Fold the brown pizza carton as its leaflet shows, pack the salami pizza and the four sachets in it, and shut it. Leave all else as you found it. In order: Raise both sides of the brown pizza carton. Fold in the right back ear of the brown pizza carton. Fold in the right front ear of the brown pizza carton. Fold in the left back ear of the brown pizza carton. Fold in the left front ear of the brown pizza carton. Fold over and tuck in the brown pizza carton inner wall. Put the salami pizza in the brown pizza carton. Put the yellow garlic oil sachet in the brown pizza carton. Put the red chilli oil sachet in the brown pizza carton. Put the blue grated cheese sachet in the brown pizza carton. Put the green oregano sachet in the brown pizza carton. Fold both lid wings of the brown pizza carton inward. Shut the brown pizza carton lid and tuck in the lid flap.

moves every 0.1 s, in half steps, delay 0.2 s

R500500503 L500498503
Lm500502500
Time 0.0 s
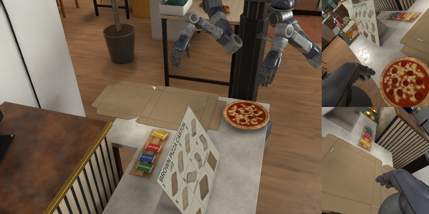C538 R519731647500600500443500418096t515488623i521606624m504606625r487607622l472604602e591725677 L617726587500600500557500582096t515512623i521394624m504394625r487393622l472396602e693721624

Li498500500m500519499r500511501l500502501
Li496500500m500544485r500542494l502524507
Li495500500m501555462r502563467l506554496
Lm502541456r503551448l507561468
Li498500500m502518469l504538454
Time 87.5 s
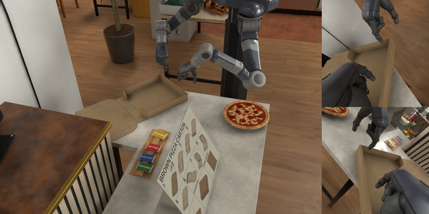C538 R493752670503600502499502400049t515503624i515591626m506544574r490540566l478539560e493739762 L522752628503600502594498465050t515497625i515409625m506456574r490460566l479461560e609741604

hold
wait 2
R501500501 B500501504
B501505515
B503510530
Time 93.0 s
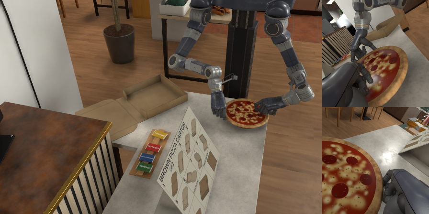C538 R568775576521598499496500400030t514516607i516579608m506543574r490540566l479539560e511744664 L617772576470595513595531493032t517486608i516422608m506456574r490460566l479461559e676750634

R511436505 L493436504
R511454505m499501500 L492456503
Rt505499500 L490482505t498496498i500501500
R510494504t506499500 Lt498495498
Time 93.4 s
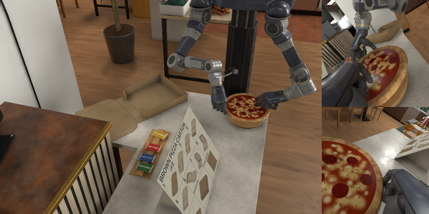C538 R568764576521598499496499400029t514516607i516578608m506543574r490540566l479539560e510741660 L617761575470595513595531493031t516485607i516421607m506456574r490460566l479461559e679748631

Rm500500501
R509494505 L490496505t498495497
R495494509 L476496508500500500500i500502500
R476494511t506500499 L456496511
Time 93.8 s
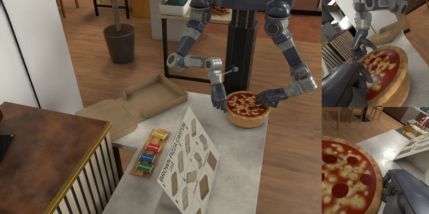C538 R568763576521598499495500400030t515516607i516578608m506544574r490540566l479539560e509741660 L617761575470595513595531493031t516484607i516421607m506456574r490460566l479461559e679748631

R457492514500496500500e475498523 L435494516e488502489
R441490519m501500501e470496532 L420492521
R427488522e470500541 L407492525i500503501
R417490527i500498499e472502548 L396492529500498500500
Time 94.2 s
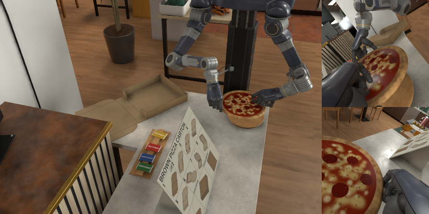C538 R559763578521598499496500400029t516516607i516578608m506544574r490540566l479539560e505741666 L608760577470594513595531494030t516484607i516421607m506456574r490460566l479461559e676749630

R413490528500496500500m500499500 L392490533
R415490530 L394490534
R415492532500496500500 L395494536499500499500i500503501
R416494534 L394498537499498499500t499496498
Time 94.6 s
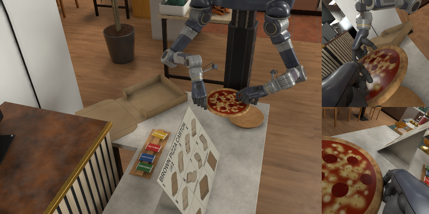C538 R538761583521598499497500400029t516516607i516578607m507543574r490540566l479539560e499742678 L588758582469594513595532495030t515484607i516421607m506456574r490460566l479461559e670750625

R418496535500496500500t505499499e480494544 L395498541i500504501e466494460
R418496538 L397498543t500496497
R419496539 L398500544500498500500
R419496539501496501500t504499499m500501500 L398500544
